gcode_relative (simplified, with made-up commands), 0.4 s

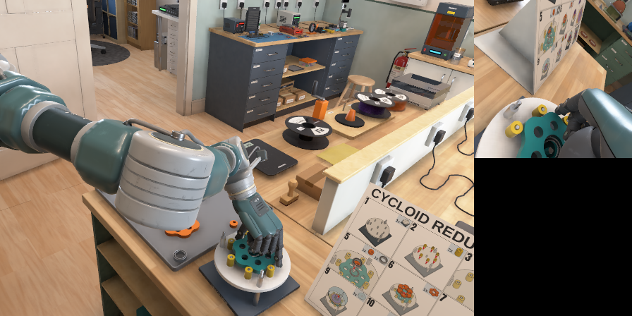R 435 -458 99, 0 0 -100, 10 -99 0, 67, tips 15 -9 124, 15 101 125, 6 44 74, -10 40 66, -21 39 60. Base. Camera -46 -775 659, 65 56 -51, 70 -70 12

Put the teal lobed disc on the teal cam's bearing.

G91 G1 X0.0 Y0.0 Z0.0 A0.0 B0.0 C0.0 S47.6
M100 (thumb) 0.0 9.4 1.8
M100 (index) 0.6 -6.0 2.1
M100 (middle) 0.0 0.0 -1.1
M100 (ring) 0.0 0.1 -2.0
M100 (little) -0.1 0.5 -1.0
